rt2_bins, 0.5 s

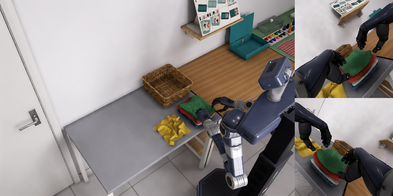R 378 -62 930, 46 29 -84, 79 30 53, 35, tips 15 22 124, 21 71 126, 4 71 126, -13 72 121, -27 74 109. L 379 63 930, 47 -29 -83, -78 31 -54, 35, tips 15 -22 124, 21 -71 125, 4 -72 125, -13 -72 122, -27 -74 109. Base. Camera -355 1086 2389, 55 -41 -73, -60 -80 0

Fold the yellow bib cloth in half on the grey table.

0 122 128 141 125 136 127 162 128 128 128 128 128 128 128 128 128 128 128 128 128 128 128 122 128 140 132 137 128 162 128 128 128 128 128 128 128 128 128 128 128 128 128 128 128 128 128 128
